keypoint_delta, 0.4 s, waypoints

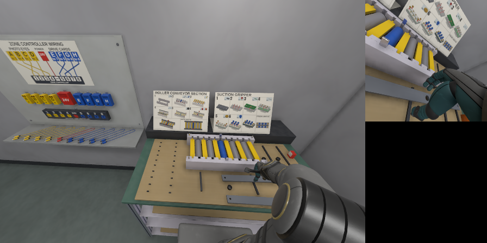R 373 591 334, 0 100 -1, 50 1 86, 48, tips 12 9 104, 17 69 106, 3 69 105. Base. Camera 714, 0 60 80, 100 0 0

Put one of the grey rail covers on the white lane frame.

R591553412534499487475499514t500500500i500500500m500499500
